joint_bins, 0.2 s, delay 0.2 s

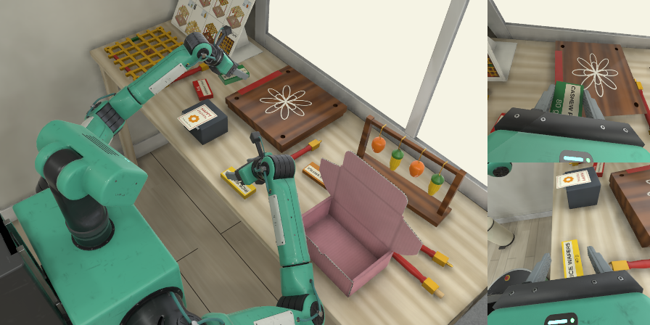R joints 50 4 -51 96 -112 77 -26, 535 179 826, -4 74 -67, 100 6 0, 74. L joints 51 51 -24 83 -123 72 2, 764 487 898, 70 -11 -70, -16 -99 -1, 54. Torso joints 478. Base. Camera -14 -568 1894, 40 53 -75, 80 -60 0

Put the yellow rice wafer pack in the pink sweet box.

124 124 124 121 123 122 125 172 128 128 128 128 128 128 128 103 129 128 128 128
